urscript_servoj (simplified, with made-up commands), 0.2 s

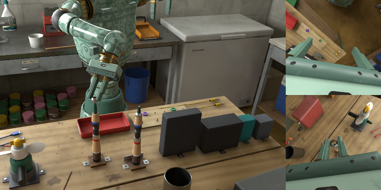R joints 110 54 -110 61 86 -96 -65, 590 -619 296, 19 -68 -71, -96 -27 0, 22. L joints 131 7 -93 82 164 -118 115, 412 -18 431, 0 0 -100, 0 100 0, 110. Torso joints 356. Base. Camera 1258 -1224 827, -53 69 -50, 77 63 5
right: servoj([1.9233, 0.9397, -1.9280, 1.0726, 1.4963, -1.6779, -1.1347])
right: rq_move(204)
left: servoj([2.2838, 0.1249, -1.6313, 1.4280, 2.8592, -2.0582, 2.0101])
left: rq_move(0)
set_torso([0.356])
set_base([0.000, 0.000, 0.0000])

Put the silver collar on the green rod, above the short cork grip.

right: servoj([1.9225, 0.9393, -1.9291, 1.0765, 1.4957, -1.6790, -1.1296])
right: rq_move(254)
set_base([0.000, 0.000, 0.0001])
